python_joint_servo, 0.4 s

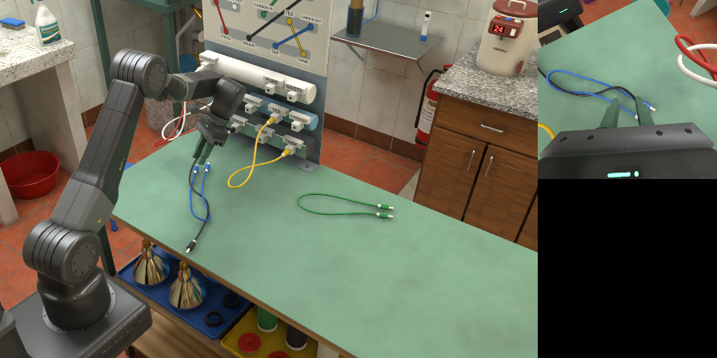R joints -12 57 52 17 96 -147, 609 118 81, -47 20 -86, 39 92 0, 29. Torso joints 424. Base. Camera -306 -812 979, 65 47 -60, 60 -80 2
arm.servo_j([-0.208, 1.000, 0.907, 0.294, 1.678, -2.571])
arm.gripper.move(0.029)
torso.move(0.424)
base.move(0.000, 0.000, 0.000)

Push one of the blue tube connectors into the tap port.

arm.servo_j([-0.251, 1.037, 0.857, 0.174, 1.753, -2.812])
